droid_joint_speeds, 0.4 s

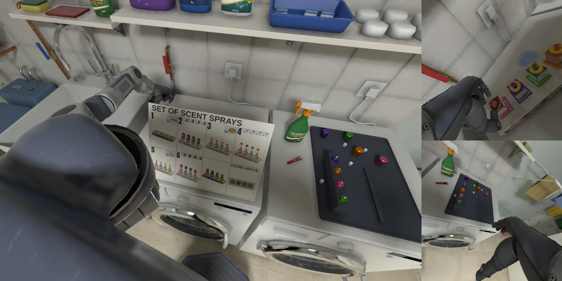R joints 96 49 -58 131 61 -101 11, 344 -341 255, 0 0 -100, 100 0 0, 96, tips 15 -12 123, 21 106 124, 4 106 125, -13 107 122, -28 104 102. L joints 78 71 -86 41 102 -50 -47, 483 641 81, 0 0 -100, -100 -3 0, 19, tips 17 -23 106, 17 -71 108, 6 -44 72, -10 -40 63, -22 -40 56. Torso joints 672. Base. Head 39 52. Camera 91 49 677, 48 39 -79, 63 -78 0

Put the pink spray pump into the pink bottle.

[0.00, -0.01, -0.01, 0.00, -0.01, 0.00, 0.00, 0.00, 0.000, 0.000, 0.000, 0.000, 0.000, 0.000, 0.000, 0.000, 0.000, 0.000, 0.000, 0.000, 0.000, 0.000, 0.000, 0.11, 0.21, -0.09, 0.52, -0.17, -0.03, 0.57, 0.80, 0.000, 0.000, 0.000, 0.000, 0.000, 0.000, 0.000, 0.000, 0.000, 0.000, 0.000, 0.004, 0.002, 0.001, 0.005, 0.001, 0.000, 0.000, 0.000, 0.00, 0.00]
